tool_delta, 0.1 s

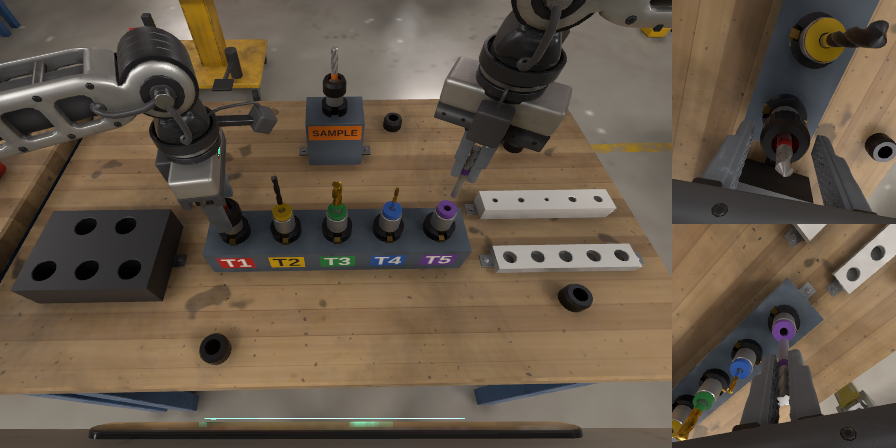R 165 311 284, 0 100 0, 88 0 -48, 9. L -163 388 279, 0 100 0, 15 0 -99, 52. Base. Head 0 57. Camera 518, 0 84 54, 100 0 0

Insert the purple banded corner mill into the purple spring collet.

R501500502500500500491 L500500500 B500500500 E500500
